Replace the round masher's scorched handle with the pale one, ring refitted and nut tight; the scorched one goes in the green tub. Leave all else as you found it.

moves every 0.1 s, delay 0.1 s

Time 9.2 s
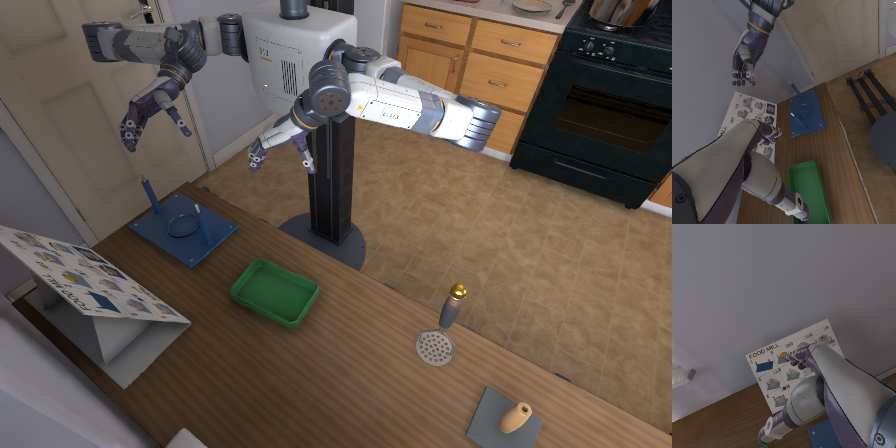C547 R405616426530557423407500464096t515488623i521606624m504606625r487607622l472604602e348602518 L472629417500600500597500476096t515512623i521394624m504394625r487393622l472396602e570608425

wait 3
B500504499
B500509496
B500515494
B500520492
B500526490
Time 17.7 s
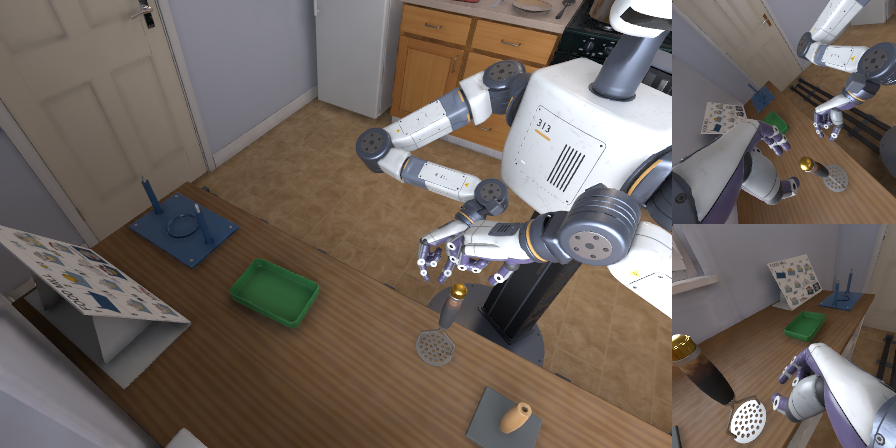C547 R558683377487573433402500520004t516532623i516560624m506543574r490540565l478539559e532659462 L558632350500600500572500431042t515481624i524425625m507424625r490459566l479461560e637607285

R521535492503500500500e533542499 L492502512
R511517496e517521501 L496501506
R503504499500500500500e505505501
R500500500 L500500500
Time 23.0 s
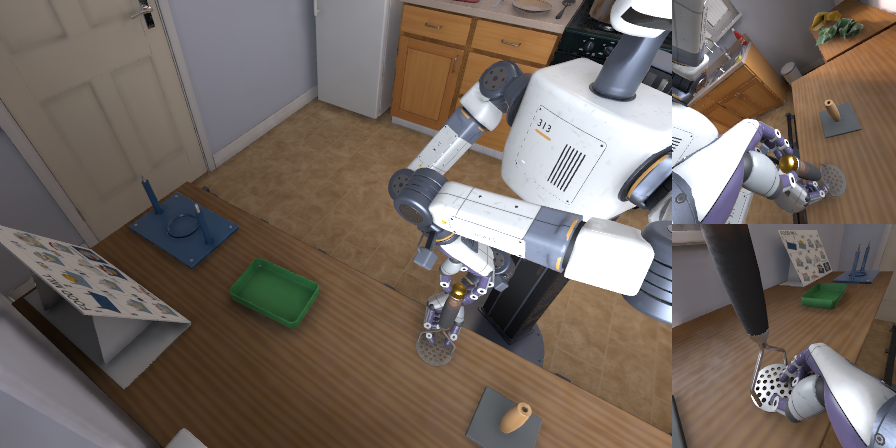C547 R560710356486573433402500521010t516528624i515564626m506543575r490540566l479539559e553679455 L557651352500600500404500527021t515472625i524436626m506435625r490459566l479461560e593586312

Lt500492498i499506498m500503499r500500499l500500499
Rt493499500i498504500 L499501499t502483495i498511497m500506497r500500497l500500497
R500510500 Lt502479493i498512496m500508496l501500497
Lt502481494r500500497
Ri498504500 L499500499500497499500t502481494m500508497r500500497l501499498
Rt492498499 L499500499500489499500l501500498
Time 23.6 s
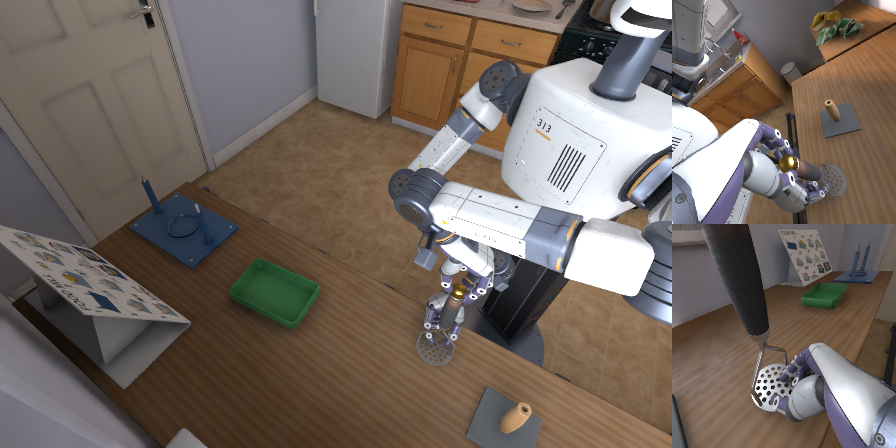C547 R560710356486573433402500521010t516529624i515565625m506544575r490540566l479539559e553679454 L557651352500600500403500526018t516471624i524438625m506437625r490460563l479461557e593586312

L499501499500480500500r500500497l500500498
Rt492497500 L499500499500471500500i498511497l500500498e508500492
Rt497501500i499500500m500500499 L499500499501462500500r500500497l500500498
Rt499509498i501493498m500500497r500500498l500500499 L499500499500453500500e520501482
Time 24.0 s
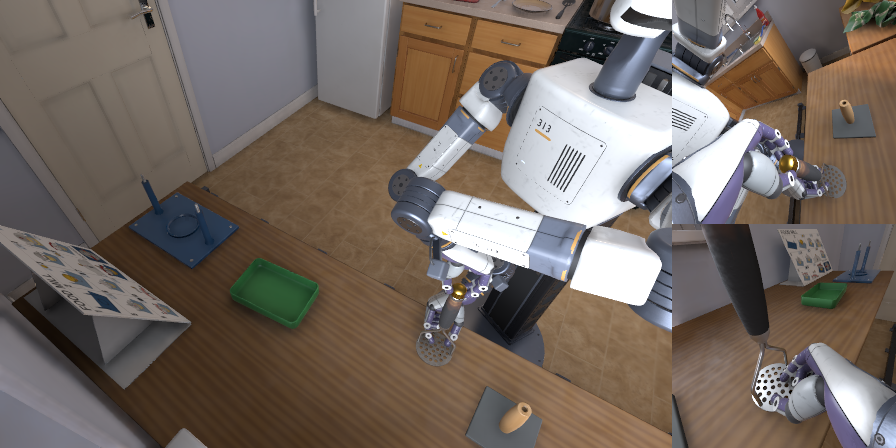C547 R560711356486573433402500521011t516529624i515565625m506544575r490540566l479539559e553679455 L557651352500600500401500484018t515471624i524438626m506437625r491460559l479460554e596587309

Rt500516496i502486496r500500497l500500497 L499501499500447500500r499499498l500499498e527499479
Rt500517495i502484495m500500497r500500497l501500497 L499501499501444501500t503479493i498512496m499509496
Rt499509497i501491498m500500497r500500497 L499500499501444501500t504477492i498513496m499510496r500499499
R499507500t498499500i500500501m500500497r500500497l501501498 L499500499501445500500t504474491i498515495m500512495r500499499l500499499
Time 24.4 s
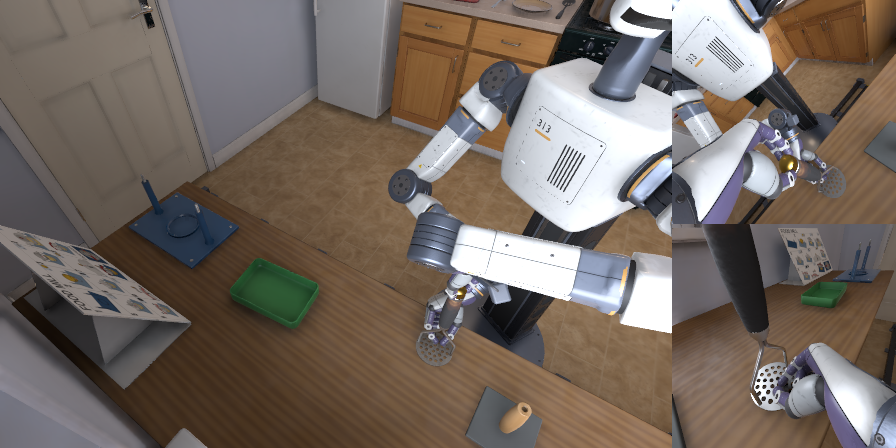C547 R560712356486574434402500521000t519542621i517553621m506544571r490540563l479539557e553679455 L557651352500600500435500424018t515470624i524438626m506437625r490459557l479459552e610588298

R499508501t497496501i499504502m500500497r500500497l500500498 L499500499500444500500t504473490m500512495
Rt497494502i499506503m500500497r500500497l500500498 L499500499500445500500i497515494r500499499
R500509500t496493502i498508503m500500497r500501497l500500498 L499500499500445501500r500499499e545488489
Rt496492502i498509503r500501499l500501499 L499501499500447501500e539478497
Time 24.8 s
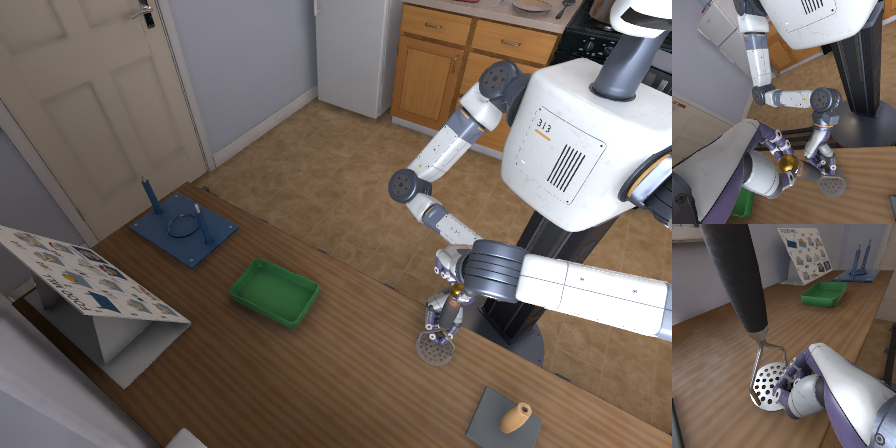C547 R560712356486573434402500521000t519540621i517552621m506544567r490540560l479539554e553679455 L557651352501600499512499401017t514470624i525438625m506437625r490458556l478458551e629586291

R500510500i498510503m500500501l500501500 L499500500501452501500
Rt496492502i498510503m500500502r500500502l500500502 L499500500501463501500e519470509
Rm500500503r500500503 L498500499501472500500t506473490
Rt496492503i498511504m500500503l501500502 L498500500500476500500
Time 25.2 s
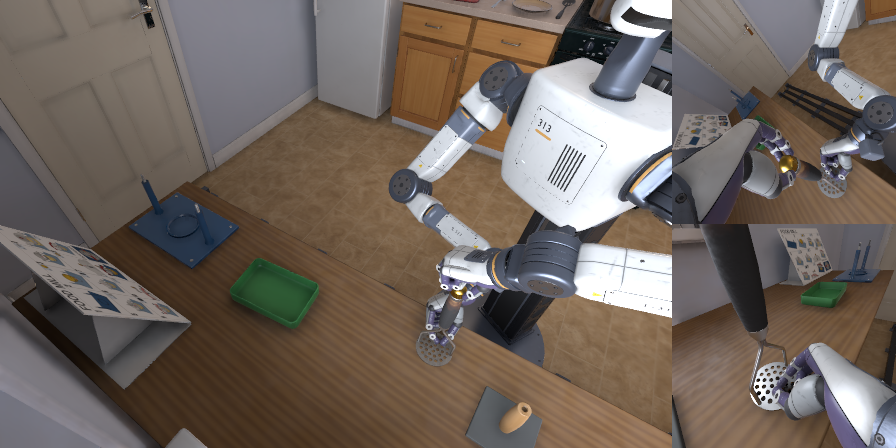C547 R560712356486573433402500521000t519538621i517553621m506544568r490541560l478540554e553679455 L557651352500600500569500428017t514470624i525439625m506437625r490457556l478458551e638574294

Rr500500502l501500502 L498500500500478500500t506481494i497511497m500507497
Rt496492503m500500502r500500502 L499501499500478499500t505478492i497512496m500508496e497468521
Rl500500502 L499501499500477499500t505475491i497513495m500509496e498481513
R499510500m500500502 L499501499500477500500t505473489i497515494m500511495e498492506
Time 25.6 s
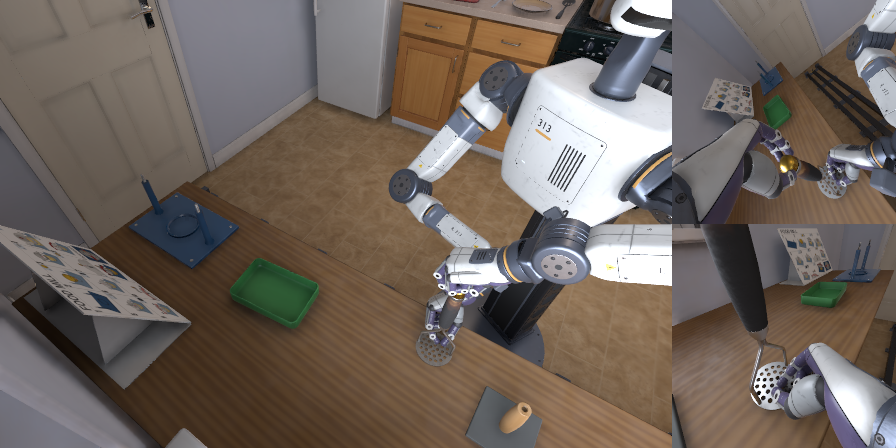C547 R561712356486573433402500521000t520538622i517553622m506544571r490541563l479540557e553679455 L557651352500600500589500454017t515470624i525438626m506437625r490457556l478458551e637561301

Rr500500501 L499501500500477500500e497502499
Rt495492502 L499501500500477500500e495511494
L498501499499472499500t506473490m499512495e490517490
Rl500499500 L498501499499461499500e477524490
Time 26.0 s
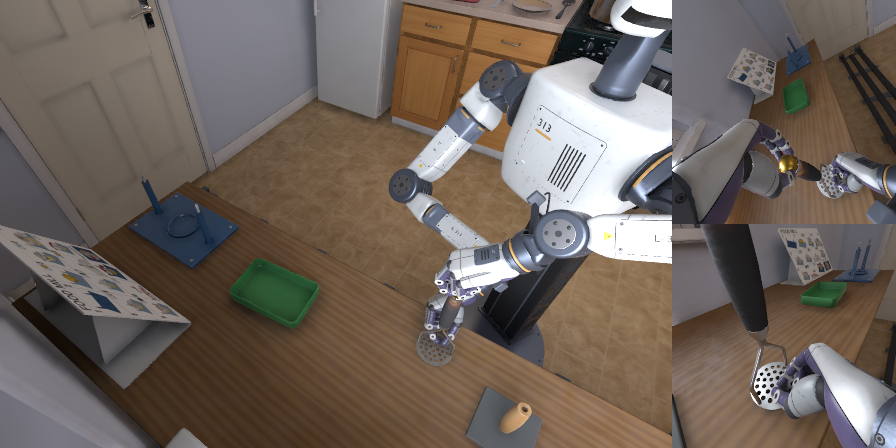C547 R561711356486573433402500521000t520538622i517553622m506544572r490541564l479540558e553679455 L557651352500600500599500487017t514470624i525438625m506437625r490457556l478458551e635565299

L498500499500451500500e463520498
L498500499500446500500
L498500499500444500500
L498500500499443499500e448486538
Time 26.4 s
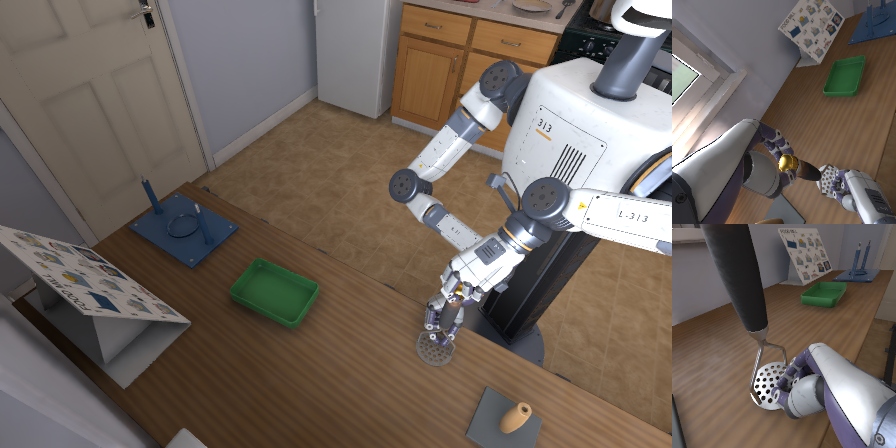C547 R561711356486573433402500521000t520537622i517553622m506544572r490541564l478539558e553679455 L557651352500600501583500556017t515470624i525438625m505437624r490457556l478458551e618567304

L498500499499443499500
L498500499499443499500t506473489i496516494e459496535
L498501499500444499500e467496532
L499500499500444498500e474498528
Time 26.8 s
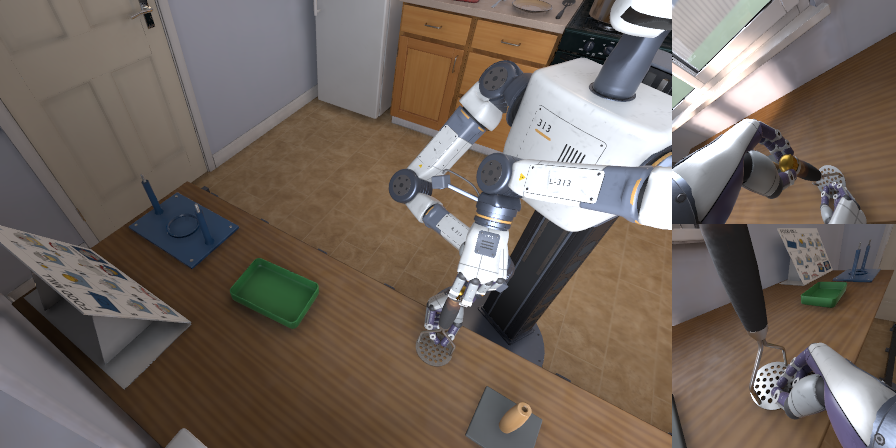C547 R561711356486573433402500521000t520537622i517553622m506544572r490541564l478539558e553679455 L557651352499600500515500599017t516470624i525438625m505438624r490457556l478458551e601564319

L499500499500450498500
L499500499500471498500
L499500499
hold
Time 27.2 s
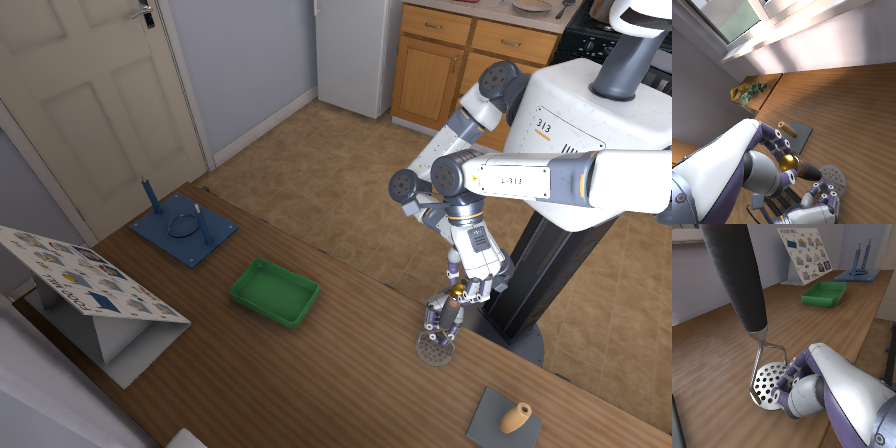C547 R561711356486573433402500521000t520537622i517553622m506544572r490541564l478539558e553680455 L557651352500600500460500592017t516470624i524438625m505438624r490457556l478458551e596565324

Lt505474490m501510496
Lt503484495i498510497m501506498
L499500499500500500500t500496499i499502499m500501499
L499501499500503500500t500501500i500499500m499499500
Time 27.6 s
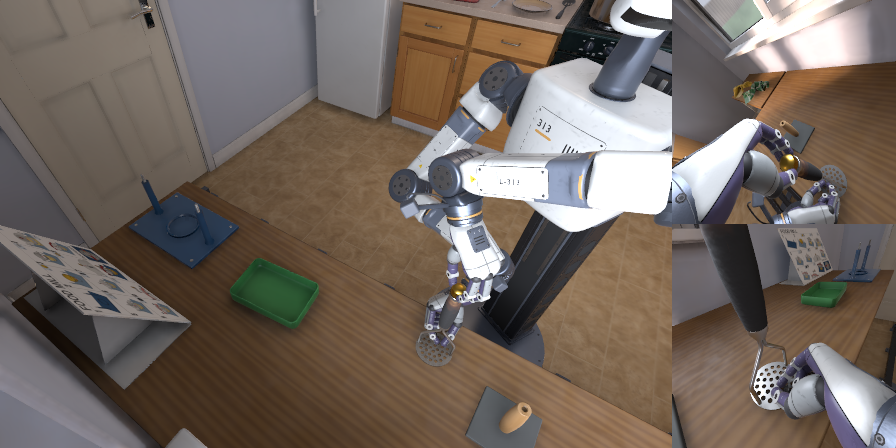C547 R561711356486573433402500521000t520537623i517553622m506544572r490541564l478539558e553680455 L557651352500600500460500592018t517471624i525437626m506437625r490457556l478458551e596565324

L499501499500511500500t500503500i500497500m499497500
L499501499500521500500t500506500i500493500m500494500r500500501l500500501
L499501499501535500500t499507500i499492500m501491500r500500503l500500503
L499501499501547500500t499504500i499495500m501495500r500501504l500501503e521494484
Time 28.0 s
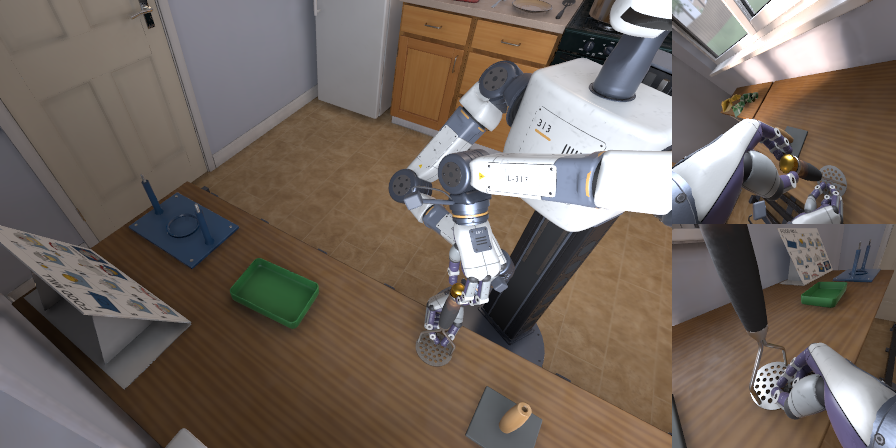C547 R561711356486573433402500521000t520537623i517553622m506544572r490541564l478539558e553680455 L557651352500600500490500600031t516476624i524430626m505431625r490458557l478458552e599564321

L499500499500552500500t499501500r500502506l501502505
L499500499500552500500i500501499r500501504l500501503
L499501499500552500500r500500504e538506468
L499501498500552500500r500500502l500500502
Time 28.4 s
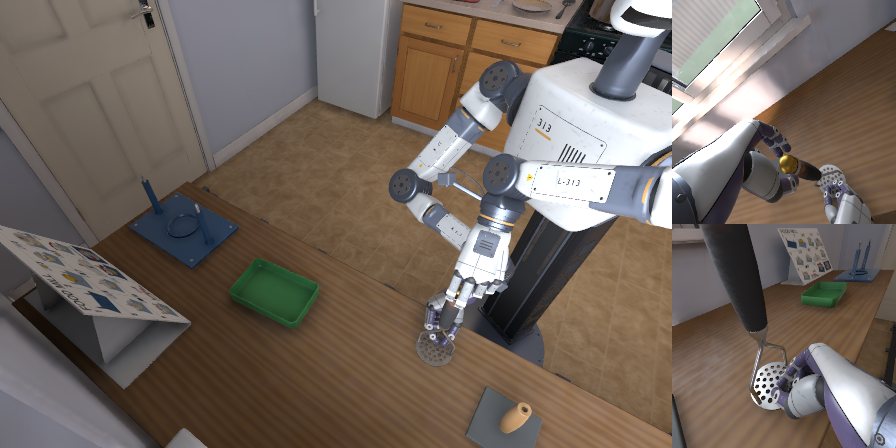C547 R561711356486573433402500521000t520537623i517553622m506544572r490541564l478539558e553679455 L557651352500600500563500578034t515478624i524429625m506429625r490459563l478460556e612565310

L500501499500552500500r500500502e547517464
L500501499501551500500r500500502
L499501498501548500500l501500501e544520474
L498501498501544501500r500501501
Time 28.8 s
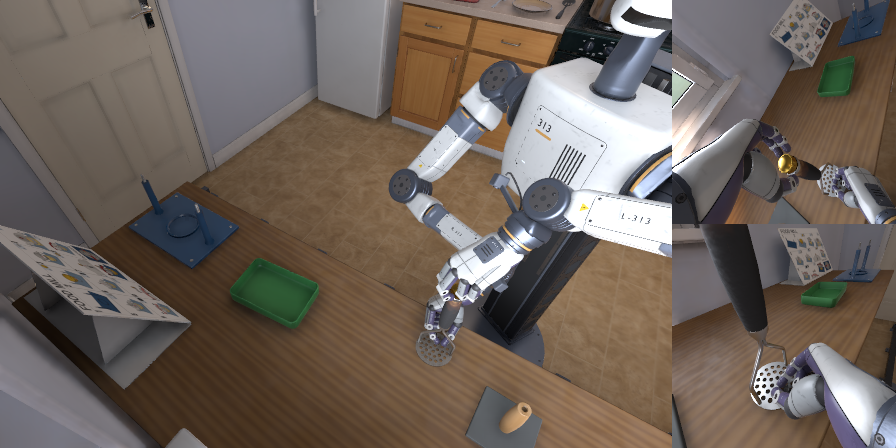C547 R561711356486573433402500521000t520537623i517553622m506544572r490541564l478539558e553679455 L557651352501600499599499514033t515478624i524429625m506429625r490459566l478460558e631572296

L498501498501540500500
L499501498501536500500l500501501
L498500498501533500500e511517491
L498500498501533500500e505531487
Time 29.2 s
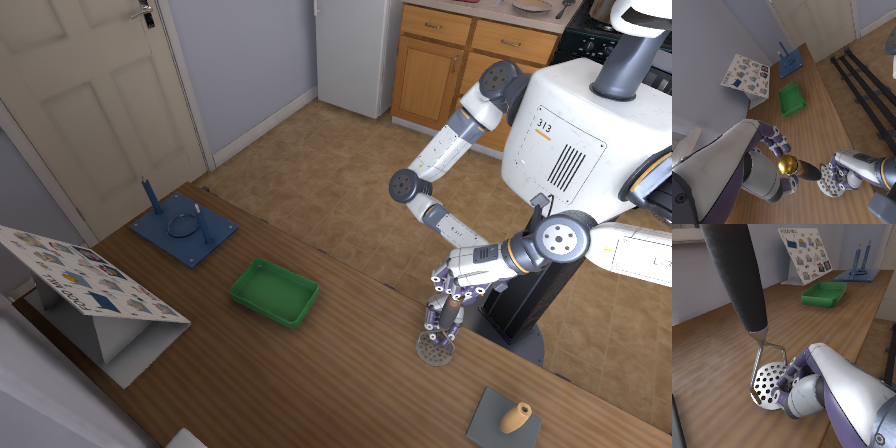C547 R561711356486573433402500521000t520537623i517553622m506544572r490541564l478539558e553679455 L557651352500600499591499460033t515478624i524429625m506429625r490460566l479461559e639578291

L498501498501534500500e500541485
L498502498501535500500e494543488
L498502498500540500500e484542493
L499501499500547500500
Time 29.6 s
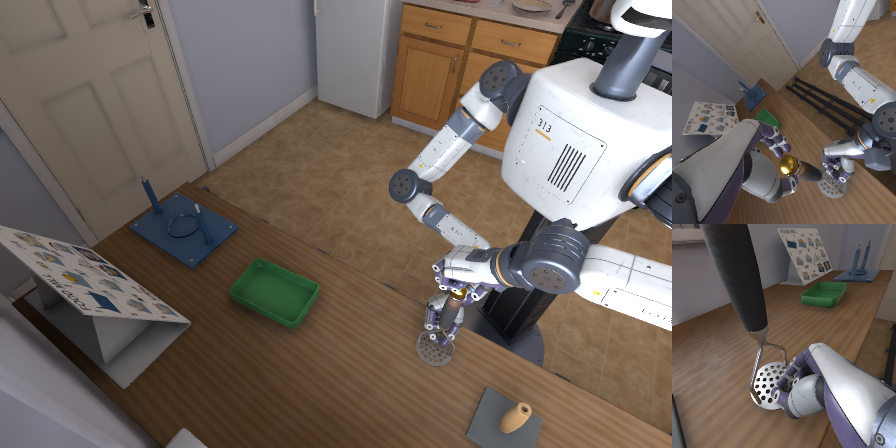C547 R561711356486573433402500521000t520537623i517554622m506544572r490541564l478539558e553680455 L557651352500600499558500419033t515478624i524429625m506429625r490460566l479461560e637596286

L499501499500552500500
L498501499500552500500
L498501499500552499500
L498501499500553499500e453503518
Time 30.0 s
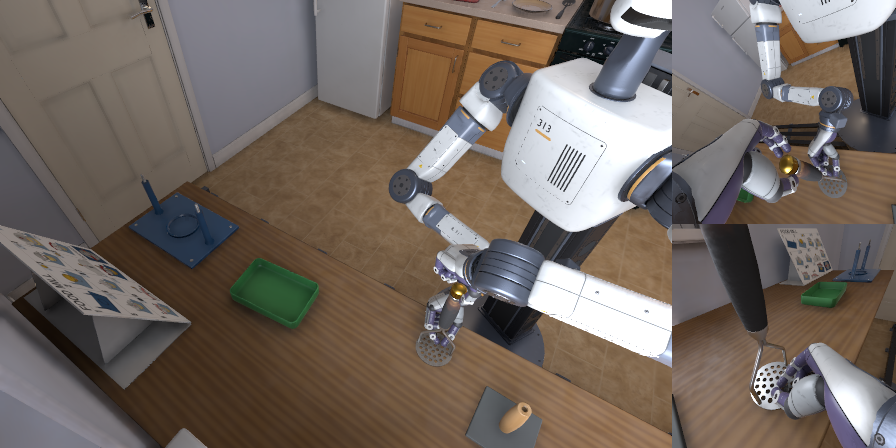C547 R561711356486573433402500521000t520537623i517553622m506544572r490541564l478539558e553679455 L557651352500600500485500401033t515477624i524429625m506429625r490460566l479461560e621603290

L498502499499553500500
L499502500499553500500e457492524
L499502499499553500500
L498501498498553500500e465491525
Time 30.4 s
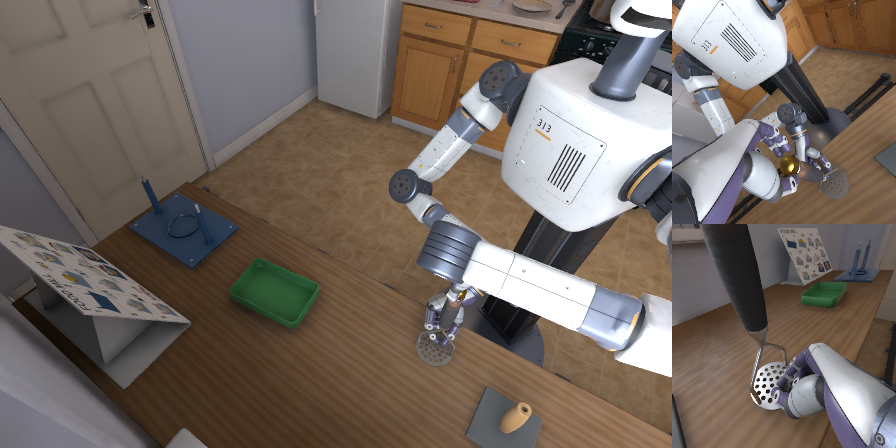C547 R561711356486573433402500521000t520537623i517553622m506544572r490541564l478539558e553680455 L557651352499600502414500449033t515477624i524429625m506429625r490460566l479461560e604602299

L498501499498553500500e470476527
L498501499498552500500e477458529
L499500499498545500500e485457527
L499500498499531500500e492474517
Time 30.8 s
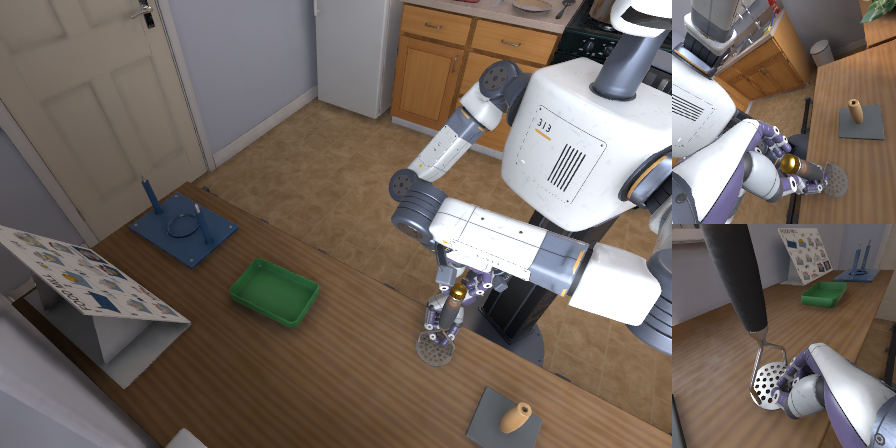C547 R561711356486573433402500521000t520537623i517553622m506544572r490541564l478539558e553679455 L557651352500600500401500510033t515477624i524429625m506429625r490460566l479461560e594589310

L499501497499517500500
hold
L498501499500501500500
hold
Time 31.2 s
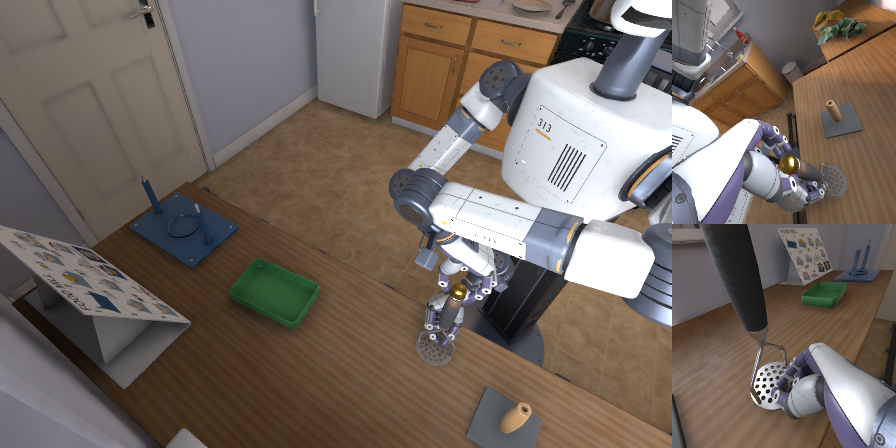C547 R561711356486573433402500521000t520537623i517554622m506544572r490541564l478539558e553679455 L557651352500600500403500525033t515477624i524429625m506429625r490460566l479461560e593587312

hold
hold
L499501498
L498502497
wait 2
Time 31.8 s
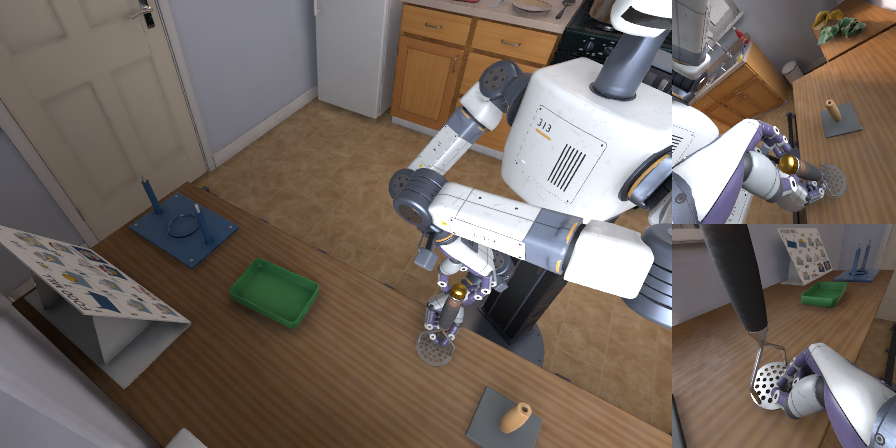C547 R561711356486573433402500521000t520537623i517553622m506544572r490541564l478539558e553679455 L557651352500600500403500525033t515477624i524429625m506429625r490460566l479461560e593587312

Lt500499500
Lt500495500i500503500m500504500
hold
Lt500496500m500504500
Lt500496500i500503500m500504500
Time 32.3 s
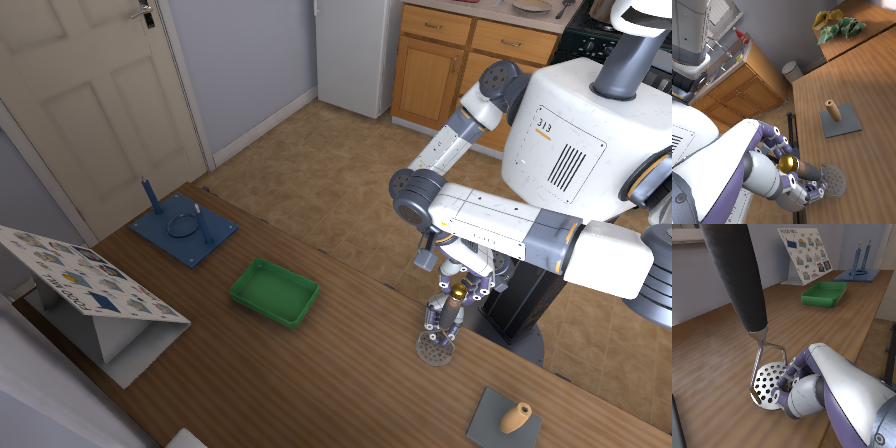C547 R561711356486573433402500521000t520537623i517553622m506544572r490541564l478539558e553679455 L557651352500600500403500525025t515473624i524432625m506433625r490460566l479461560e593587312

Lt500496500m500504500
Lt500501500i500503501m500504501
Li500503501m500499500
Li500504500
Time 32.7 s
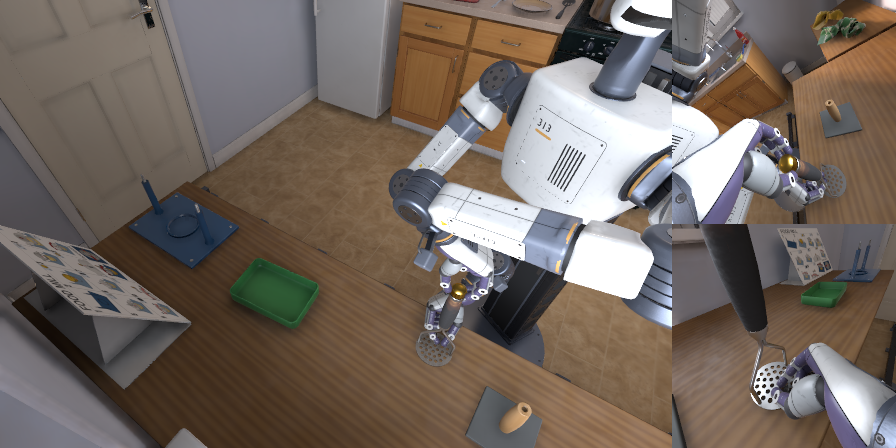C547 R561711356486573433402500521000t520537623i517554622m506544572r490541564l478539558e553679455 L557651352500600500403500525023t515473625i524435626m506435626r490460566l479461560e593587312

Lt500499500i500502500m500501500
Lt501488497i499506498m500507498r500500499l500500499
Lt501482495i499508497m500510497r500500497l501500497
Lt501485496m500507497
L498501499500486500500t501484496i498508498m500508497r500500497l501499497
